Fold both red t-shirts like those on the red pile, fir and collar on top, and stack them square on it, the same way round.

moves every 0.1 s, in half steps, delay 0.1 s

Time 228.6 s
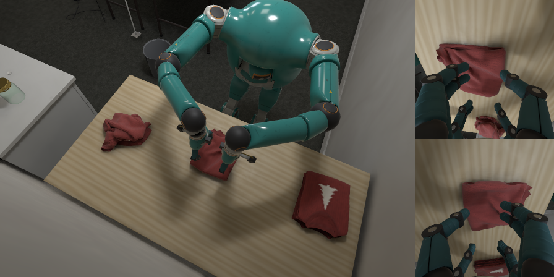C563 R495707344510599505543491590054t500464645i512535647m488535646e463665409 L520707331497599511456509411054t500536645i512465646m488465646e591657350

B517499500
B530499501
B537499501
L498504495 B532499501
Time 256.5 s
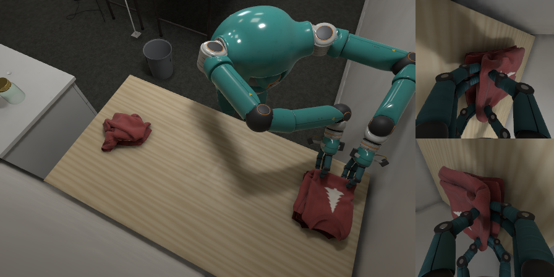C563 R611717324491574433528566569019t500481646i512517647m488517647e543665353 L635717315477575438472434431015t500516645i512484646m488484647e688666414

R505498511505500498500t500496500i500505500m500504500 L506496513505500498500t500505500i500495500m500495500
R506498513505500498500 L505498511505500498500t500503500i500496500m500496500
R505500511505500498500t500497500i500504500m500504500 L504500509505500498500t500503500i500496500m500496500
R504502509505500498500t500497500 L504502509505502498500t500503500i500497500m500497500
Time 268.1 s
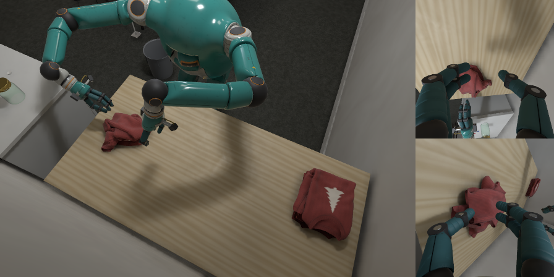C563 R391713393570564470563424485037t500473645i512527646m488527646e345677485 L453686345478597492460484410050t500534645i512466646m488466646e537647366

R500524500510520489500t500501500i500499500m500499500 L535486495t500501500
R504532500507514490500t500504499i500496499m500497499 L533486496
R507542497504508494500t500498501i500500501m500501501 L530488498
R509546496e502516495 L524490500
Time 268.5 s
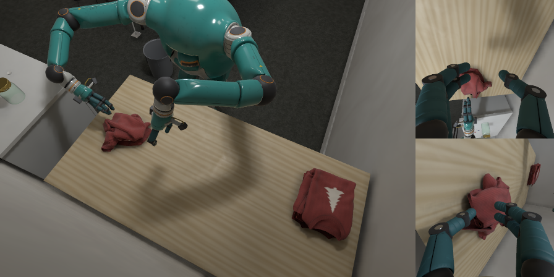C563 R392719393571561466556421474031t500476645i512524646m488524646e345679487 L460683345477597492460483410051t500534645i512466646m488466646e542647367

R507536497t500497501 L518492501
R505520496 L511494500
R505510498
R509502496
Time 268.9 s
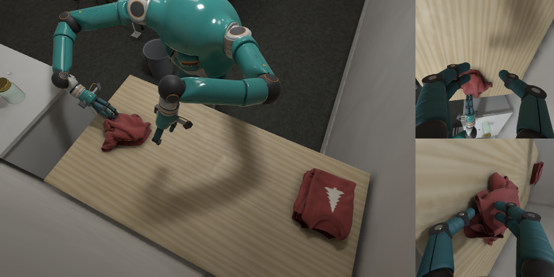C563 R393726392571561466555421473035t500474646i512525647m488526647e345682486 L463682345477597492460483410051t500534645i512466646m488466646e545646368

R516500493
R521500488
R521500488
R520500491
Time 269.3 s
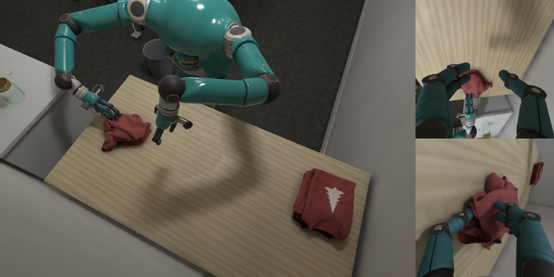C563 R397726390571561466555421473035t500474646i512525647m488526647e346683484 L463682345477597492460483410051t500534645i512466646m488466646e545646368

R516500493
R513500494
R507500497
hold
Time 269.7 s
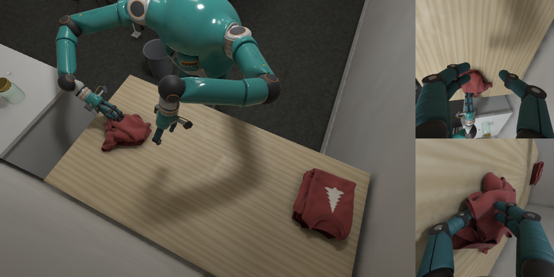C563 R400726389571561466555421473035t500474646i512525647m488526647e346684482 L463682345477597492460483410051t500534645i512466646m488466646e545646368

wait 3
R500498500t500501500i500499500m500499500
Rt500506499i500495499m500495499
Rt500510497i500492498m500492498
R500498500t500514496i500489497m500489497
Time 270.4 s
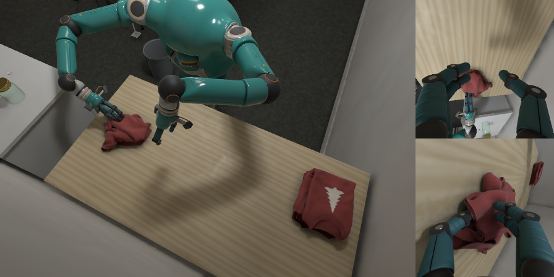C563 R400726389571561466555421473026t500479645i512521646m488522646e346684482 L463682345477597492460483410051t500534645i512466646m488466646e545646368

Rt500511496i500490497m500491497
R502500499t500508498m500493499
R502500499t500505499i500495499m500495499
Rt500504500i500496500m500496500
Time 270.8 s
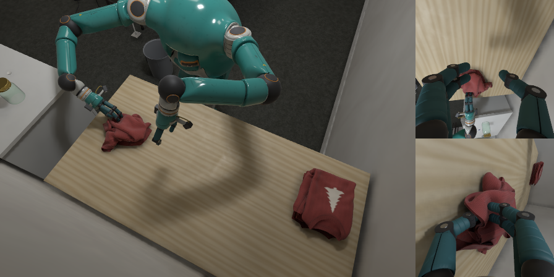C563 R401725389571561466555421473006t500490641i512512643m488513644e346684482 L463682345477597492460483410051t500534645i512466646m488466646e545646368

Rt500503500i500496500m500496500
Rt500503500i500496500m500496500
Rt500504499i500495499m500495499
R502498499t500505499i500495499m500495499
Ri500495499m500495499
Rt500506498i500495498
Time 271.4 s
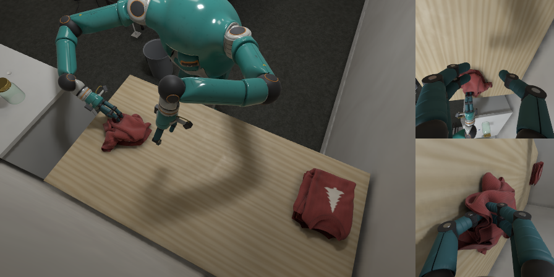C563 R401725389571561466555421473000t500492642i512509644m488509644e346683482 L463682345477597492460483410051t500534645i512466646m488466646e545646368

Ri500494498m500494498
Rt500506498
hold
Rt500507497i500493498
Rm500494498
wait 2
R502496499m500493498 L502500499
R502490499501500502500
R501480497i500493497 L505500498
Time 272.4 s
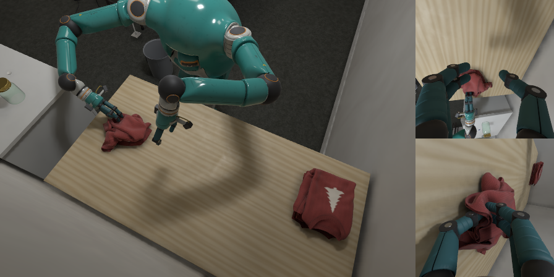C563 R401725389571561466555421473000t500492643i512508645m488509645e346683481 L463682345477597492460483410051t500534645i512466646m488466646e545646368

R503472497t500508497 L507500497
R505460498501500502500 L509500496
R507450497e499470492 L509500496
R509442496501500502500i500492497m500493497 L511500495
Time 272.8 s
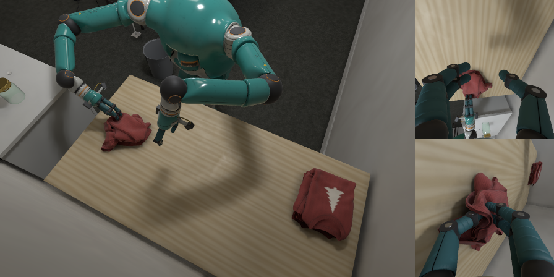C563 R402719388570562466556422473000t500492643i512508645m488508646e346681481 L465682344477597492460483410051t500534645i512466646m488466646e547646368

R509438496502500504500 L515500493501500502500
R510436493 L516500493
R512436492499502503500 L515500493502500504500
R514438492497504503500 L515500493503500507500
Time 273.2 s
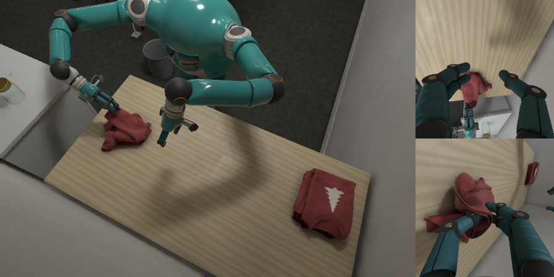C563 R404705387569564466558423472000t500492643i512508646m488508646e346674479 L468682343477597492460483410051t500534645i512466646m488466646e549647368

R516438491497506503500 L516498493504500509500
R517438490497506503500e502468495 L516498493504500509500
R517438490495506502500 L517498495504500509500
R519438489495506502500 L518496496504500509500
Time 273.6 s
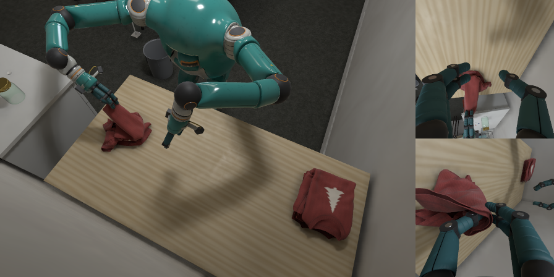C563 R407692385566565462559424472000t500492643i512508646m488508646e347668476 L471681341471596495461483409051t500534645i512466646m488466646e554648369

R521440488497506503500 L518496496504500509500
R520440487495506504500 L517496495504500509500
R520440487495506504500 L517496495506500508500
R521440488495506504500 L518496496506500508500
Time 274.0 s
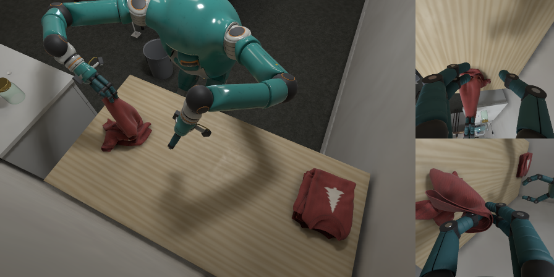C563 R411678382562565457559425472000t500492643i512508645m488508646e348662473 L475681340464593498462483409051t500534645i512466646m488466646e560649371

R520440487495506502500e511470480 L518496496505500511500
R522440486496506502500e513468479 L518496496505500511500
R523440488497506503500e515466476 L520496496504500509500e523500512
R523440488495508504500 L519496494504500509500
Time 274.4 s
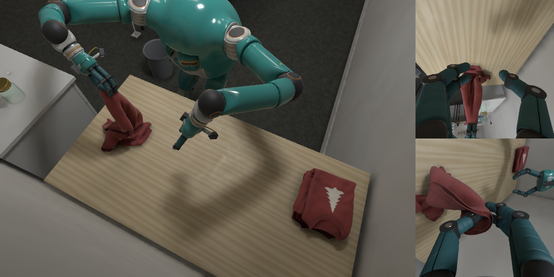C563 R416665379559565452560425471000t500492643i512508645m488508646e350656468 L479680340457590501463484408051t500534645i512466646m488466646e565650373

R520438487491510504500t500509496 L519492494504500509500t500501500i500499500m500499500
R522442486491510504500 L521496493506500508500
R524440485493510503500 L521494493505500511500t500502500i500498500m500498500
R526440484493510503500 L523494492505500511500
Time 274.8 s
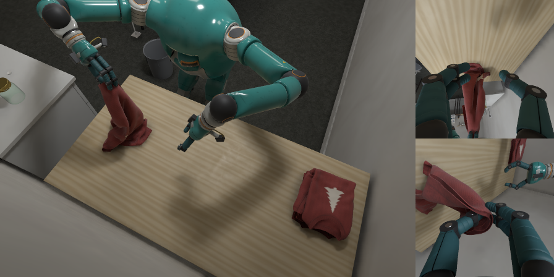C563 R420652376553564445560426471000t500493643i512508646m488508646e354649463 L483678339451587504464485408052t500535645i512466646m488466646e570651376

R526442484491510504500 L521494493505500511500t500502500i500498500m500498500
R524442485491510504500 L521492493505500511500
R524442485491510504500e526458484 L522492495504500509500t500502500i500498500m500498500
R524442485491510504500 L520492496504500509500
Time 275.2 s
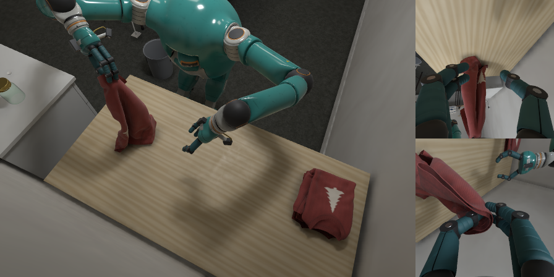C563 R426638372547562437560426471000t500493643i512508646m488508646e359642458 L487677337444583507466485407055t500537645i512464646m488464646e574651378

R523440488491510504500 L517492495507500510500t500502500i500498500m500498500
R520440487491512504500 L517492495507500510500
R519440489491512504500 L516492497505500511500
R518440492491510504500 L513494499504500509500
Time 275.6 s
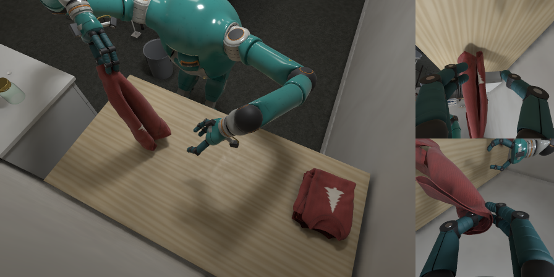C563 R431625369540559430560426471000t500493643i512508646m488508646e365633454 L491675336438578511467486407059t500539645i512463646m488463646e578652380

R516438493491510504500 L512494501503500507500
R516438493493510503500 L512494501503500507500
R515440495491510504500e536456497 L512494501503500507500
R514442496491510504500 L510494502504500505500
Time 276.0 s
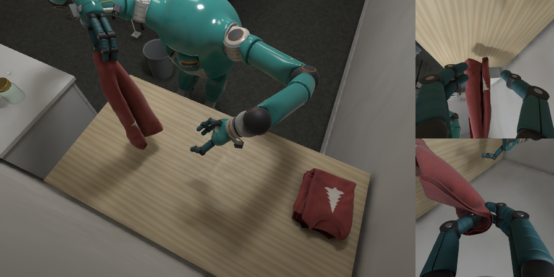C563 R434612367532556424560425471000t500493643i512508646m488508646e373625452 L494673336433573513468487406059t500539645i512462646m488462646e580652382

R511448495493510503500 L508494503502500504500
R507458497495508502500 L505496502502500504500
R505468498495506502500 L503498503502500504500
R504478498 L503498503
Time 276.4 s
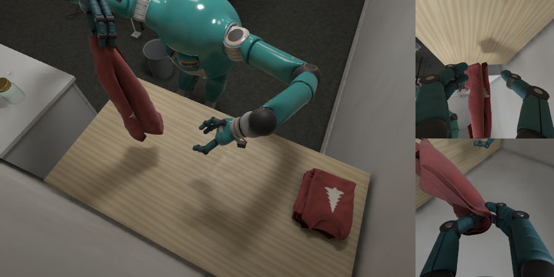C563 R437600366525552419560425471000t500493643i512508646m488508646e380618451 L496672337431571514468487406059t500539645i512462646m488462646e582652384

R502486499498502501500 L501498502501500502500
hold
L500500500
R500500500
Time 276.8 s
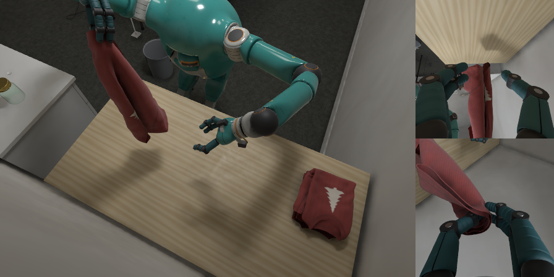C563 R437597366523551417560426471000t500493643i512508646m488508646e382616451 L496672337430569514469487406059t500539645i512462646m488462646e583652384

hold
hold
hold
hold
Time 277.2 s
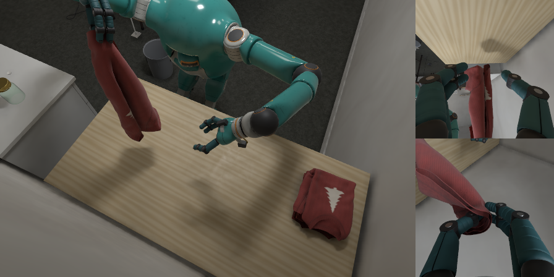C563 R437597366523551417560425471000t500493643i512508646m488508646e382616451 L496672337430569514469487406059t500539645i512462646m488462646e583652384

hold
hold
hold
hold
